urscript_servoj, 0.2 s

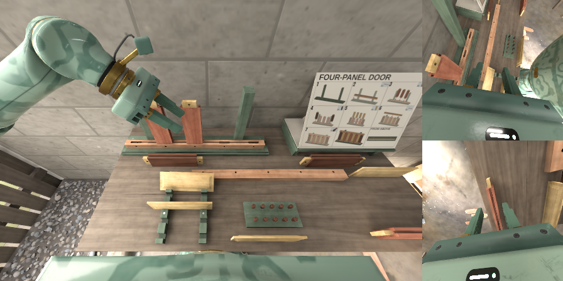R joints 86 119 -99 110 -115 84 -123, 202 -600 165, 0 0 -100, 100 0 0, 43. L joints 80 49 -57 123 -100 85 -44, 400 81 358, 1 -68 -74, -100 0 -2, 43. Torso joints 329. Base. Head 0 51. Camera 144 0 599, 62 0 -78, 0 -100 0
servoj([1.5004, 2.0852, -1.7242, 1.9250, -2.0065, 1.4583, -2.1546]) # right
rq_move(156) # right
servoj([1.4030, 0.8629, -0.9947, 2.1453, -1.7507, 1.4898, -0.7643]) # left
rq_move(156) # left
set_torso([0.329])
set_base([0.000, 0.000, 0.0000])
set_head([-0.0011, 0.8984])

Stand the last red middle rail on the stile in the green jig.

servoj([1.4997, 2.0833, -1.7242, 1.9246, -2.0092, 1.4571, -2.1511]) # right
servoj([1.3740, 0.8772, -0.9711, 2.1689, -1.7240, 1.4619, -0.7571]) # left
set_head([-0.0039, 0.8959])
